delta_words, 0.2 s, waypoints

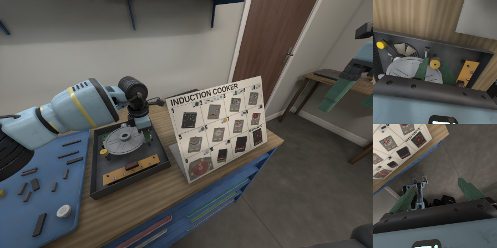R 380 153 251, 0 100 0, 99 0 13, 110. L -167 380 366, 0 100 1, 41 1 -91, 32. Base. Camera 1308, 0 65 76, 100 0 0

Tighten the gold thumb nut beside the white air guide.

R right 0 L right 0 tipaway 0 B500500500
